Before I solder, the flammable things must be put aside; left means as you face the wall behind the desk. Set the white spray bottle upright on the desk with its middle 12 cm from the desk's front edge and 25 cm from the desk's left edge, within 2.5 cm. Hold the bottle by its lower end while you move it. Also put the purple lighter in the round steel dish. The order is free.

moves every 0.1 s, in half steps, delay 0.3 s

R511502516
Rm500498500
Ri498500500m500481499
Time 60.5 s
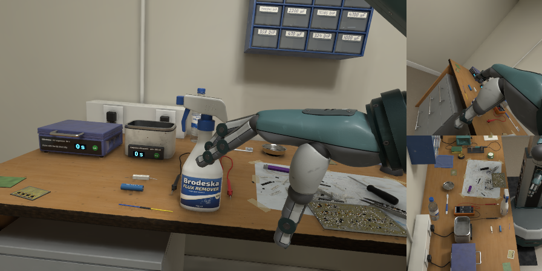C513 R513526310460588526431453555096t515488623i521606624m504606625e507430322

Ri496500500m500456485
Ri495500500m501444462
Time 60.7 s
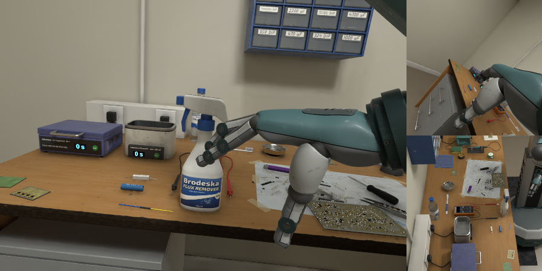C513 R513526309460588526431453555096t515488623i521606624m504606625e507430322

Rm502458456
Ri498500500m502481468
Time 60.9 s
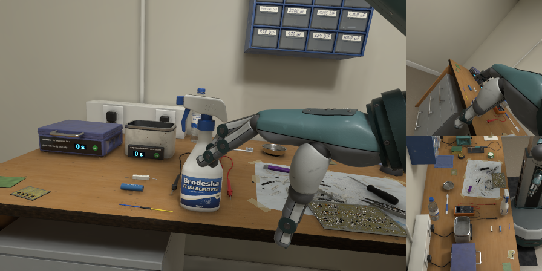C513 R513526309460588526431453555092t515488623i519605624m504585623e507430322

Rm501496486
Rm501499494
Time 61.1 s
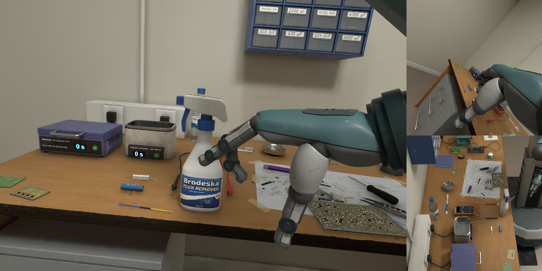C513 R513526309460588526431453555073t515488623i517605624m505548592e507430322

Rt500501500i499499500m500500495
R513506526496504501500t500511501i499489501
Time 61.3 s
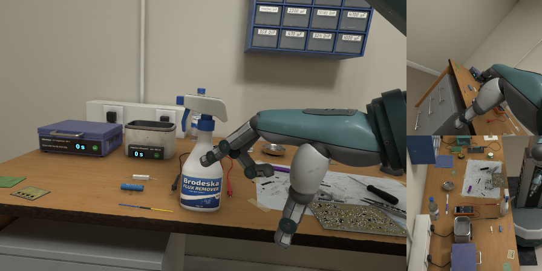C513 R513526309460588526431453555071t515488623i516605624m506544579e507430322

R517510542492514501500t500514501
R522514557489522504500t500514499i500485496
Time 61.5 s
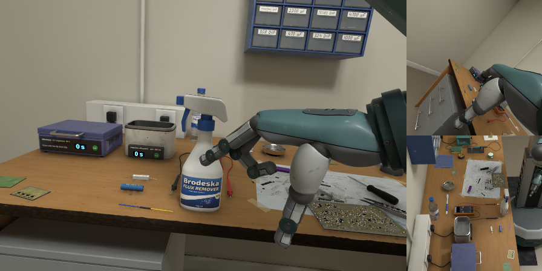C513 R513526309460588526431453555071t515488623i516605624m506544576e507430322

R525516567485526505500t500511493i500487489
R528516572485528505500t500513485i501486483
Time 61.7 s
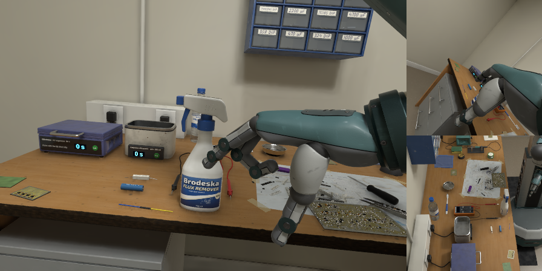C513 R514527312461588525434454559058t515497624i515596625m506544574e509429325

R533518574485530505500t501512491i500495497
R533518576483530505500t500511497i501492499m500500498
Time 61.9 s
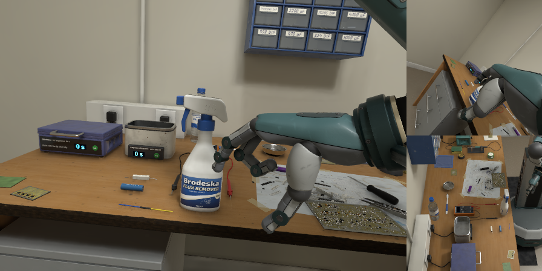C513 R515529317462589524441456568045t515505622i515586621m506544574e512428330

R534518579483530505500t500502494i500499496m500500501
R534518581485530505500t500503496i501496496m500500499
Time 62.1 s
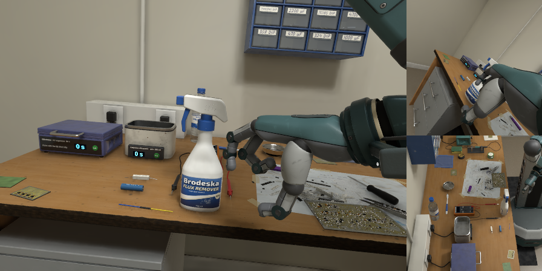C513 R518531324463590524450459577033t516514613i515579612m506544574e517426335

R535518585485530507500t500508496i501492497m500500497
R538518591485532507500t500498501i500501500m500500501
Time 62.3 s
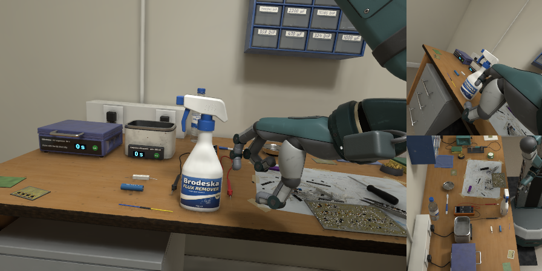C513 R520532331464591522461464584027t516518613i516576613m506544573e523423340

R539518597485532505500t500502500i500497498m500500499
R539516601485530505500t500494497i499506497m500500502
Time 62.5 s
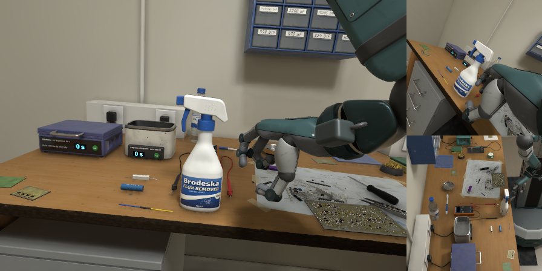C513 R522534339464591521472468590024t516520609i516574611m506544573e528421344

R540512605486528502500t500496497m500500501
R542510604488524502500
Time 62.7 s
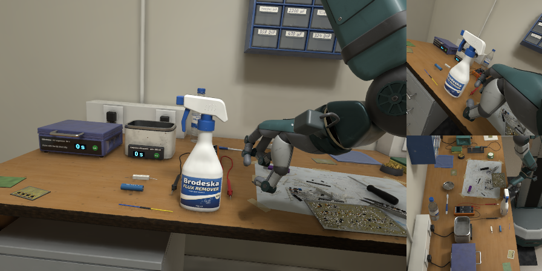C513 R525536349464591520483473595024t516519610i516574610m506543573e534418348

R546508604490522500500i500502500
R550506603490522500500
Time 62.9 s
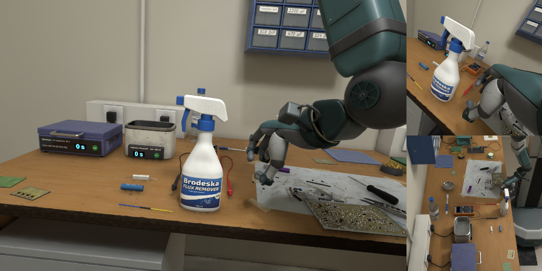C513 R528537359465592519494478597027t516517608i516576608m506544573e540414351

R554504600490520500500
R557504598490520500500
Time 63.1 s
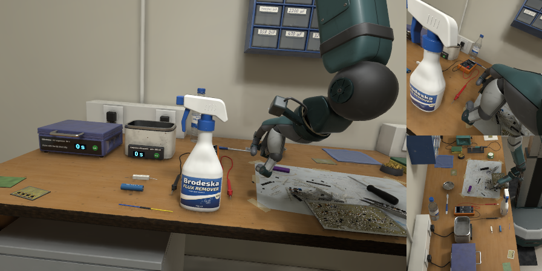C513 R532538370466592518502482598030t516516607i516578608m506543574e546411354

R559504596490520500500
R561504595490518500500
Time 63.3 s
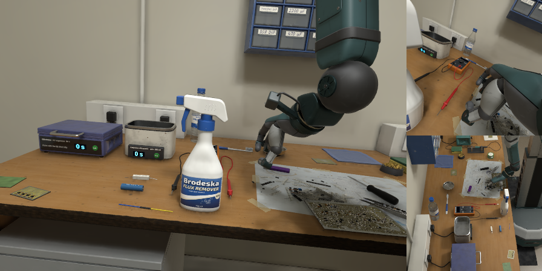C513 R536538380467593517510486598030t516516607i516578608m506543574e552408355

R562504593490518502500
R562504589490518502500
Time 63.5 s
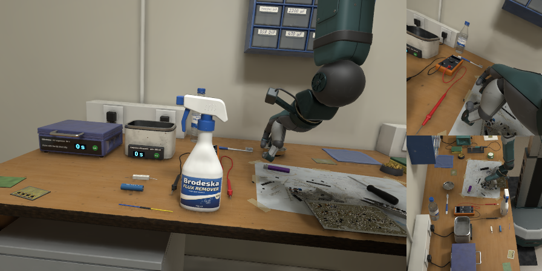C513 R542538390468593516518489598030t516516607i516578608m506543574e557406357

R561504583492516501500
R555504572492512501500
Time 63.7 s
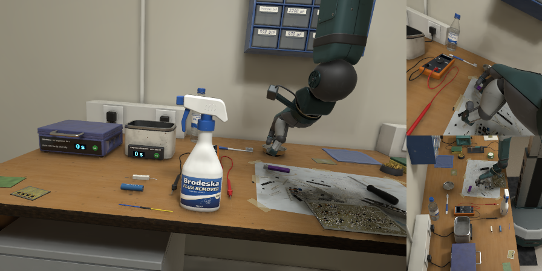C513 R548538400469594514525493597030t516516607i516578608m506543574e562406357

R547502559494510501500
R533502541496506501500
